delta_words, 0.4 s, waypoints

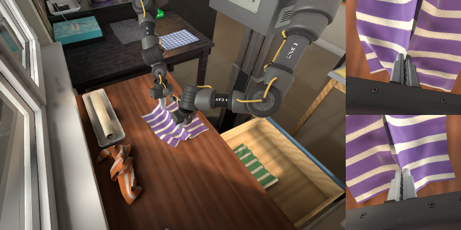R -59 755 707, 5 97 -26, -84 -10 -53, 2. L 27 756 580, -18 98 9, 84 10 53, 2. Camera 1606, -1 76 65, 100 1 0

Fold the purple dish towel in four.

R left 7 up 32 near 4 tipnear 3 cw 1 tipleft 6 close 2 L left 8 up 32 near 6 tipnear 4 tipleft 6 close 2
